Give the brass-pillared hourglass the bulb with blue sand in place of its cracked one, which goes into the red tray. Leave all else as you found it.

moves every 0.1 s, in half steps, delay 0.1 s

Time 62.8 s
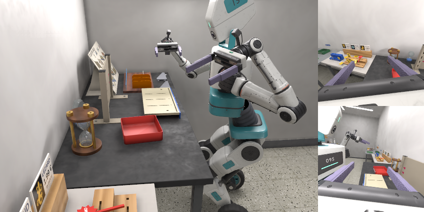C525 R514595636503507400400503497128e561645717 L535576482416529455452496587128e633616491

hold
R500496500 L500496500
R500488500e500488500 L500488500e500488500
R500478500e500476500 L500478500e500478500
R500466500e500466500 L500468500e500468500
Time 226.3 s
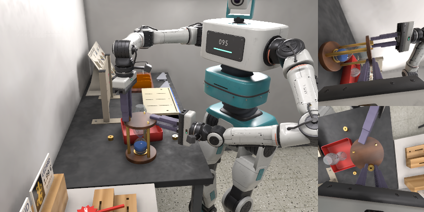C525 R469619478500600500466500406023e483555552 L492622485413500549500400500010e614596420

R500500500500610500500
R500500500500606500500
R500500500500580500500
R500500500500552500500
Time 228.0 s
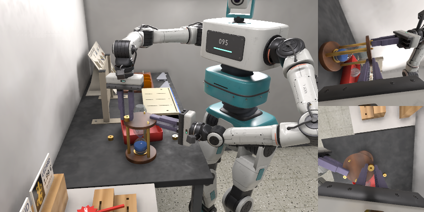C525 R469619478500600500401500517023e482554552 L492622485413500549500400500010e614596420

R500500500500594500500
R500500500500610500500
R500500500500610500500
R500500500500608500500
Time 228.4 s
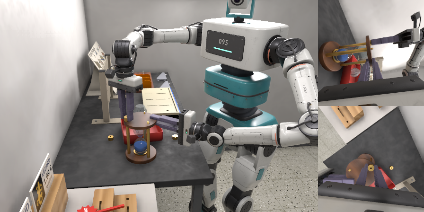C525 R469619478500600500425500567023e482554552 L492622485413500549500400500010e614596420

R500500500500608500500
R500500500500610500500
R500500500500606500500
R500500500500580500500
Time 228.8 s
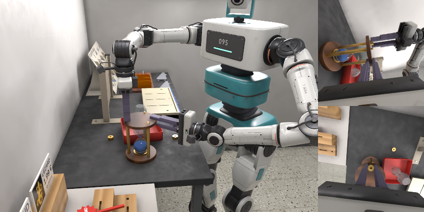C525 R469619478500600500498500600023e482554553 L492622485413500549500400500010e614596420

R500500500500552500500
R500500500500538500500
R500500500500536500500
R500500500500536500500
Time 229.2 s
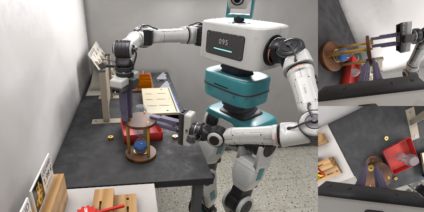C525 R469619478500600500544500590023e482554553 L492622485413500549500400500010e614596420

R500500500500542500500
R500500500500566498500
R500500500500592498500
R500500500500602500500
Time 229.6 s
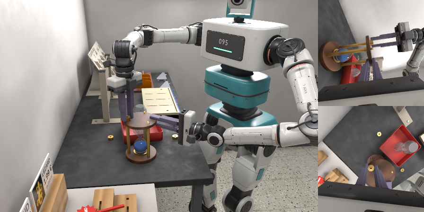C525 R469619478500600500574500567023e482554553 L492622485413500549500400500010e614596420

R500500500502594500500
R500500500500556500500
R500500500500520500500
hold
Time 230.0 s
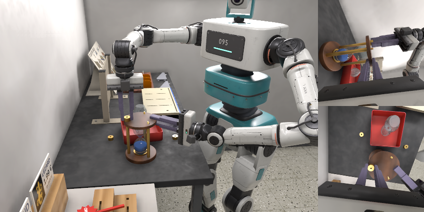C525 R469619478500600499599500511023e482554553 L492622485413500549500400500010e614596420

hold
R502500500500498500512
hold
hold
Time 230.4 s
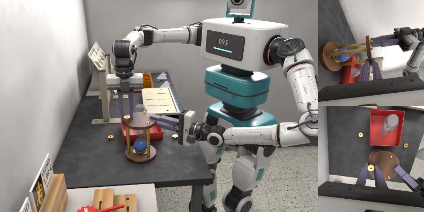C525 R469619478500600499600500510027e482554553 L492622485413500549500400500010e614596420

R500500500
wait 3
R500500500500456500500
R500500500500412500500
R500500500500396500500
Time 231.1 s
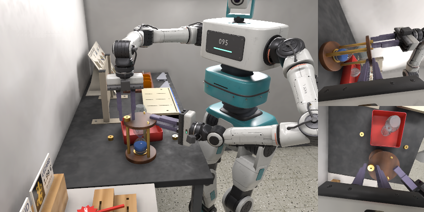C525 R469619478500600500597500523035e482554553 L492622485413500549500400500010e614596420

R500500500500394500500
R500500500500394500500
R500500500500394500500
R500500500500394500500
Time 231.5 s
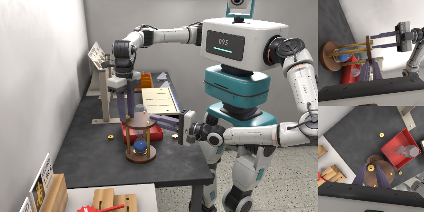C525 R469619478500600500552500586035e482554552 L492622485413500549500400500010e614596420

R500500500500396500500
R502500500498396500500
R502500500498394500500
R500498500500394500500
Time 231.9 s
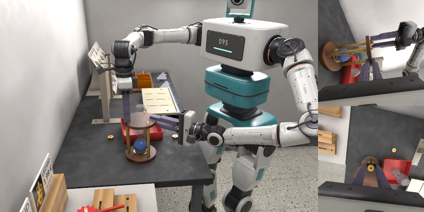C525 R469619478500600500475500597035e482554552 L492622485413500549500400500010e614596420

R500498500500394500500
R500500500498394500500
R500500500498394500500
R500500500500396500500
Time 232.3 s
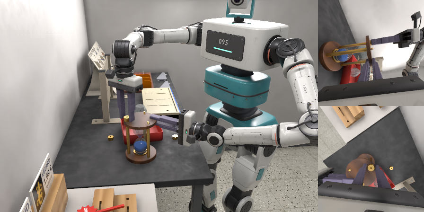C525 R469619478500600500413500549035e482555552 L492622485413500549500400500010e614596420

R500500500500396500500
R500500500500394500500
R500500502500394500500
R500500500500394500500
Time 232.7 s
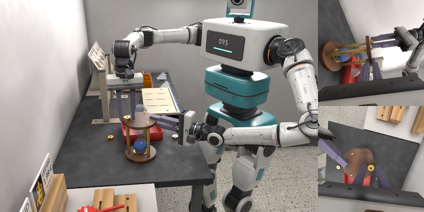C525 R469619478500600500404500471035e482555552 L492622485413500549500400500010e614596420

R500500500500394500500
R500500500500396500500
R500500500500396500500
R500500500500394500500
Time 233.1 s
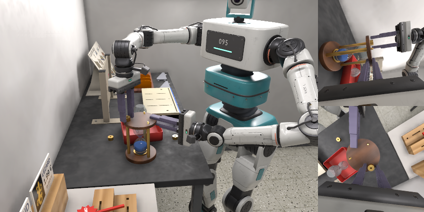C525 R469619478500600500454500411035e482555552 L492622485413500549500400500010e614596420

R500500500498394500500
R500500500498394500500
R500500502500394500500
R500500500500394500500
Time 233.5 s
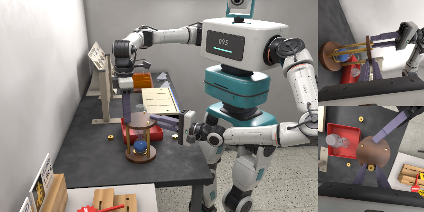C525 R469619478500600499532499405035e482555553 L492622485413500549500400500010e614596420

R500500500500398500500
R500500500500414500500
R500500500500432502500
R500500500500462502500
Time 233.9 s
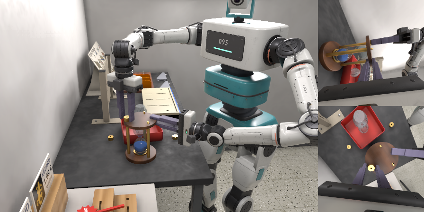C525 R469619478501600500587499451035e482555552 L492622485413500549500400500010e614596420

R500500500500488500500
hold
R502500500500500500465
hold
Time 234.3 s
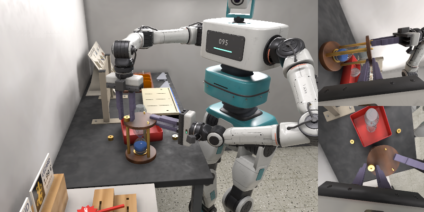C525 R469619478500600500594500467035e482555552 L492622485413500549500400500010e614596420

hold
hold
hold
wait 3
R498498500500546500500
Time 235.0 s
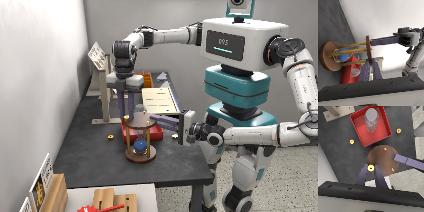C525 R469619478500600500594500467024e482555552 L492622485413500549500400500010e614596420

R498498500500594500500
R498498500500610500500
R500498500500610500500
R500498500500610500500
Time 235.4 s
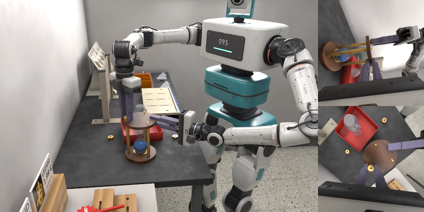C525 R469619478500600500563500422024e482555552 L492622485413500549500400500010e614596420

R500498502500610500500
R500498502500610500500
R500498500500610500500
R500498500500610500500
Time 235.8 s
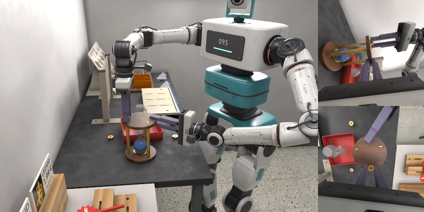C525 R469619478500600500485500401024e482555553 L492622485413500549500400500010e614596420

R500498500500610500500
R500498500500610500500
R500498500500610500500
R500498500500610500500
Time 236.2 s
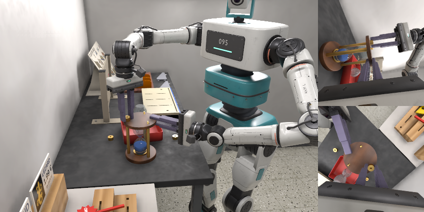C525 R469619478500600500417500445024e482555553 L492622485413500549500400500010e614596420

R500498500500610500500
R500498500500610500500
R500498500500604500500e500494502
R500498500500578500500 Le500500500
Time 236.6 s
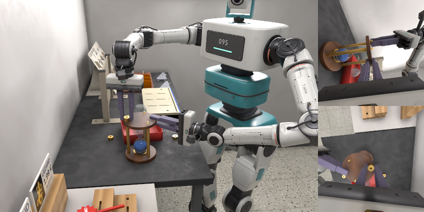C525 R469619478500600500403500524024e482555552 L492622485413500549500400500010e614596420

R500498502500552500500e500494500
R500498500500490500500
R500498500500472500500
hold
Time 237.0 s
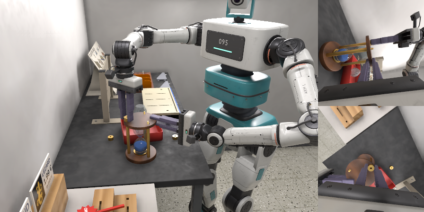C525 R469619478500600500416500554024e482554552 L492622485413500549500400500010e614595420

hold
hold
R500498500500512500500
R500498500500522500500
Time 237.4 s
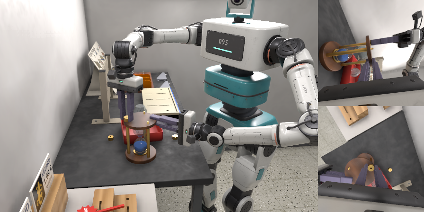C525 R469619478500600500414500551024e482554552 L492622485413500549500400500010e614595420

R500498500500524500500
R500498500500520500500
hold
hold
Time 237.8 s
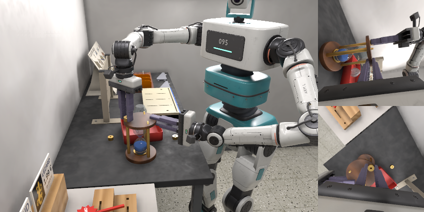C525 R469619478500600500423500564024e482554552 L492622485413500549500400500010e614595420

hold
hold
R502498500500548500500
R502498500500594502500
R500498500500608502500
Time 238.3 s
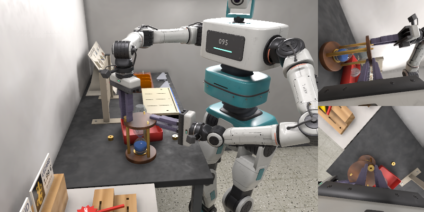C525 R469619478500600500440500580024e482554552 L492622485413500549500400500010e614595420

R500498500500606500500
R502500500500476500500 L500500500500500502500
hold
hold
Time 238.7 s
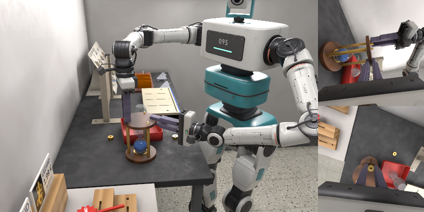C525 R469619478499600500461500592023e482554552 L492622485413500549500400500010e614595420

hold
hold
R502500502500512500500
R502500500500524500500
